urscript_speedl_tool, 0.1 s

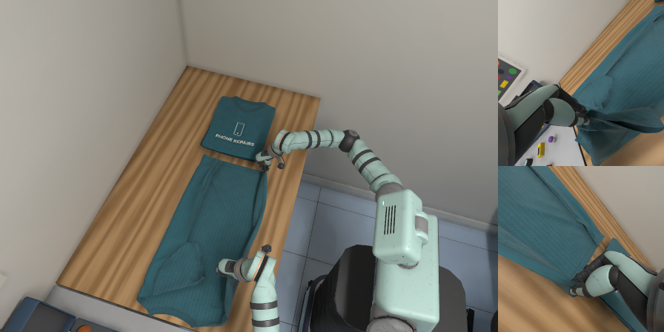R 124 1187 781, 19 98 -6, -94 20 29, 0, tips 11 29 106, 18 40 105, 4 42 106. L -9 1075 314, 2 100 -1, 96 -2 -29, 0, tips 11 -35 105, 17 -44 106, 3 -44 106. Base. Camera 2061, 4 83 55, 100 -5 0

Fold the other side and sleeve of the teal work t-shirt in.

speedl(in_tool([0.002, 0.056, 0.012, 0.00, 0.00, 0.00]), a=5) # right
rq_move(255) # right
set_thumb([0.000, 0.000, 0.000]) # right
set_index([0.000, 0.000, 0.000]) # right
set_middle([0.000, 0.000, 0.000]) # right
speedl(in_tool([-0.007, -0.153, 0.060, 0.21, -0.03, 0.01]), a=5) # left
rq_move(255) # left
set_thumb([0.000, 0.000, 0.000]) # left
set_index([0.000, 0.000, 0.000]) # left
set_middle([0.000, 0.000, 0.000]) # left
set_base([0.000, 0.000, 0.00])
